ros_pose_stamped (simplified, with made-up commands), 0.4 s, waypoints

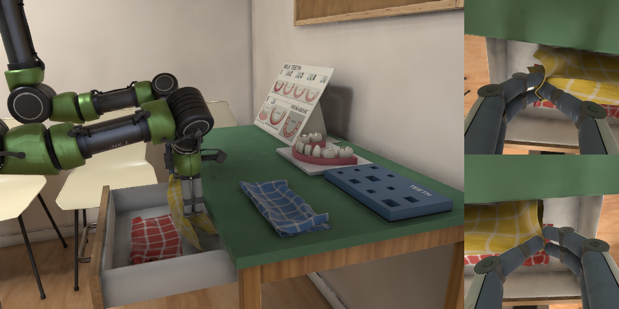R 434 -120 799, 0 0 -100, 2 -100 0, 0, tips 0 -7 142, 12 9 145, -12 10 145. L 437 116 798, 0 0 -100, 2 -100 0, 0, tips 0 4 142, 12 -6 144, -12 -6 145. Base. Camera 333 -838 1147, 26 92 -30, 96 -28 -4
right_pose: {position: {x: 0.4345, y: -0.1202, z: 0.7993}, orientation: {x: -1.000, y: -0.011, z: -0.002, w: 0.001}}
right_gripper: {position: 0.0000}
right_thumb: {thumb_x: 0.0000, thumb_y: -0.0065, thumb_z: 0.1421}
right_index: {index_x: 0.0115, index_y: 0.0094, index_z: 0.1449}
right_middle: {middle_x: -0.0115, middle_y: 0.0098, middle_z: 0.1450}
left_pose: {position: {x: 0.4367, y: 0.1158, z: 0.7982}, orientation: {x: -1.000, y: -0.012, z: 0.001, w: 0.001}}
left_gripper: {position: 0.0000}
left_thumb: {thumb_x: 0.0000, thumb_y: 0.0036, thumb_z: 0.1415}
left_index: {index_x: 0.0115, index_y: -0.0058, index_z: 0.1444}
left_middle: {middle_x: -0.0115, middle_y: -0.0058, middle_z: 0.1447}
base: {forward: 0.0000, left: 0.0000, turn_left: 0.000}

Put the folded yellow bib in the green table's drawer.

right_pose: {position: {x: 0.3530, y: -0.1221, z: 0.7429}, orientation: {x: -1.000, y: -0.011, z: -0.003, w: 0.001}}
right_gripper: {position: 0.0001}
right_thumb: {thumb_x: 0.0000, thumb_y: 0.0066, thumb_z: 0.1356}
right_index: {index_x: 0.0115, index_y: -0.0034, index_z: 0.1393}
right_middle: {middle_x: -0.0115, middle_y: -0.0031, middle_z: 0.1393}
left_pose: {position: {x: 0.3539, y: 0.1140, z: 0.7433}, orientation: {x: -1.000, y: -0.012, z: 0.000, w: 0.001}}
left_thumb: {thumb_x: 0.0000, thumb_y: -0.0091, thumb_z: 0.1343}
left_index: {index_x: 0.0115, index_y: 0.0060, index_z: 0.1391}
left_middle: {middle_x: -0.0115, middle_y: 0.0058, middle_z: 0.1393}
base: {forward: 0.0000, left: -0.0001, turn_left: 0.000}
